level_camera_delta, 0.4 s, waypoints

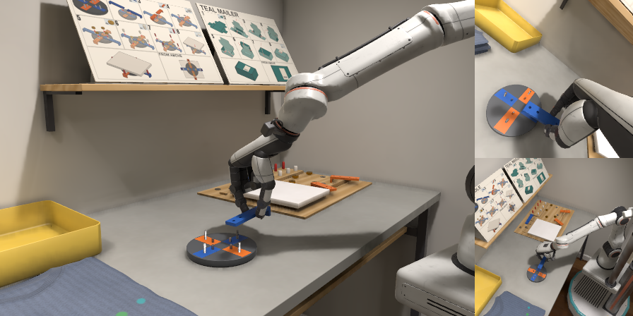R 34 276 874, 3 100 1, -75 2 66, 11, tips 22 43 176, 22 87 178, 10 64 89, -14 60 80, -31 59 73. Base. Camera 358, 0 18 98, 100 0 0

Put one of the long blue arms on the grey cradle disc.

R499514498499500501489t505542482i508460481m500499500r500500500l501500501 B500500500
